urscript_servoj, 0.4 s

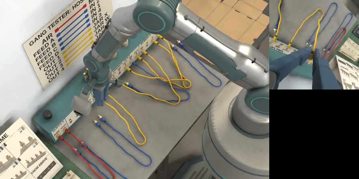R joints -21 51 103 19 26 -11, 534 229 199, -3 14 -99, -25 96 14, 10. Torso joints 414. Camera -46 659 1502, 34 -37 -87, -77 -64 -3
servoj([-0.3626, 0.8918, 1.7896, 0.3284, 0.4531, -0.1926])
rq_move(227)
set_torso([0.414])

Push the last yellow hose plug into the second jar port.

servoj([-0.2071, 0.8042, 1.9141, 0.2184, 0.4236, -0.1869])
rq_move(255)
